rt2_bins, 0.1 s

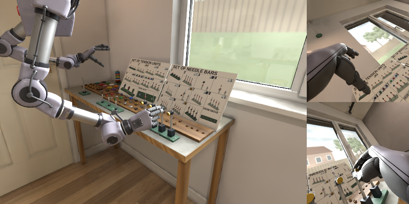R 352 -314 128, 96 27 0, 22 -78 59, 9, tips 15 34 124, 21 57 125, 5 58 125, -12 42 59, -28 39 53. L 289 257 298, 92 -15 -37, -34 20 -92, 96, tips 15 12 123, 26 -105 124, 5 -106 125, -16 -106 122, -40 -102 103. Base. Camera -16 -919 434, 46 81 -35, 87 -49 1

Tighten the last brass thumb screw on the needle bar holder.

0 128 128 128 147 133 129 255 128 128 128 128 128 128 128 128 128 128 128 128 128 128 128 128 128 128 128 128 128 0 128 128 128 128 128 128 128 128 128 128 128 128 128 128 128 128 128 128
